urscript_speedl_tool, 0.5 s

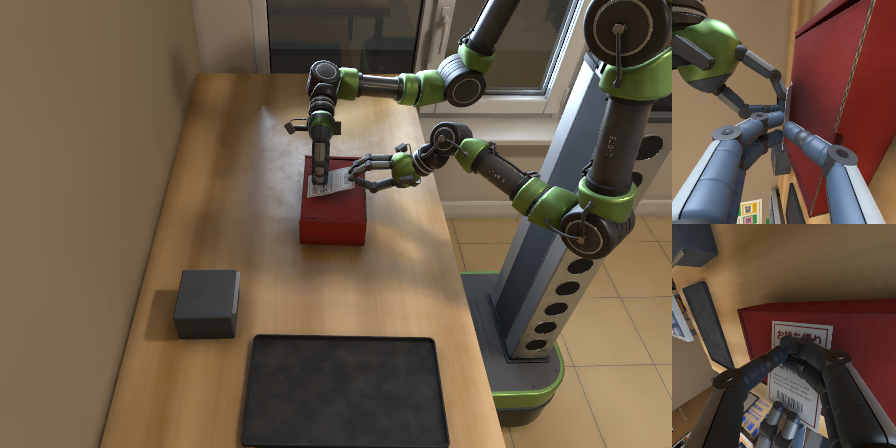R -11 821 945, -1 82 -58, 2 58 82, 0, tips 0 -4 144, 12 4 146, -12 4 146. L 72 813 945, -98 22 2, 22 98 -1, 0, tips 0 7 144, 12 -7 146, -12 -6 146. Base. Camera 928, 2 72 70, 100 -3 0

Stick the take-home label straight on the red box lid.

speedl(in_tool([0.001, 0.021, 0.020, 0.00, 0.00, 0.00]), a=5) # right
rq_move(255) # right
set_thumb([0.000, 0.000, 0.000]) # right
set_index([0.000, 0.000, 0.000]) # right
set_middle([0.000, 0.000, 0.000]) # right
speedl(in_tool([-0.001, 0.017, 0.000, -0.56, 0.00, 0.01]), a=5) # left
rq_move(255) # left
set_thumb([0.000, 0.000, 0.000]) # left
set_index([0.000, 0.002, 0.000]) # left
set_middle([0.000, 0.002, 0.000]) # left
set_base([0.000, 0.000, 0.000])
